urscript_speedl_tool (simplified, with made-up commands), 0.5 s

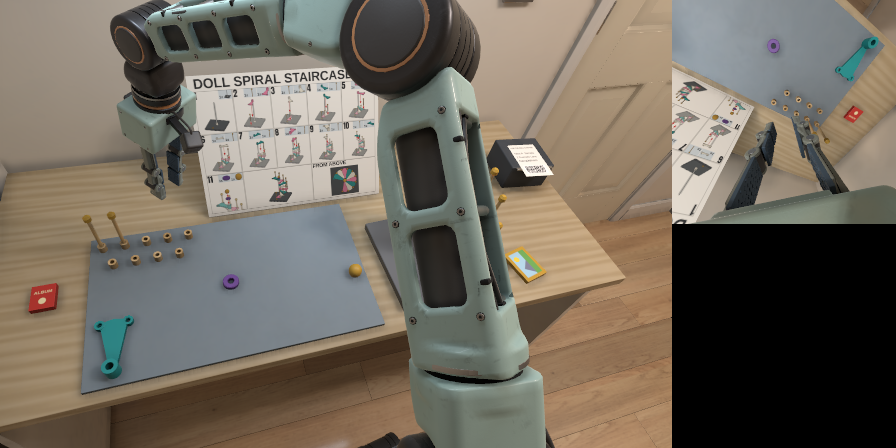R -239 560 533, -14 99 7, -48 -1 -87, 30. Base. Camera 770, 8 77 63, 99 -10 0

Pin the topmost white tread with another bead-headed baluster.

speedl(in_tool([-0.159, 0.107, 0.113, -0.03, -0.07, -0.17]), a=5)
rq_move(200)
set_base([0.000, 0.000, 0.000])
